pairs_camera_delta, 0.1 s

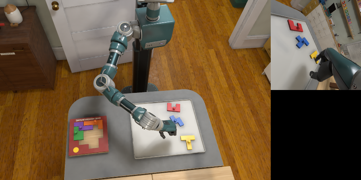R 183 247 1229, 17 75 63, 89 -39 22, 25, tips 15 19 125, 15 74 126, 6 43 74, -10 40 66, -21 39 59. Base. Camera 1260, 3 -53 -85

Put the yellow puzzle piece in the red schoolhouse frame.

position x=+53 y=+6 z=-2 rotation rx=-0.5 ry=+0.0 rz=-1.6 thumb thumb_x=+0 thumb_y=-1 thumb_z=+0 index index_x=+0 index_y=+0 index_z=+0 middle middle_x=+0 middle_y=+0 middle_z=-1 ring ring_x=+0 ring_y=+0 ring_z=+0 little little_x=+0 little_y=+0 little_z=+0 | base forward=+0 left=+0 turn_left=+0.0
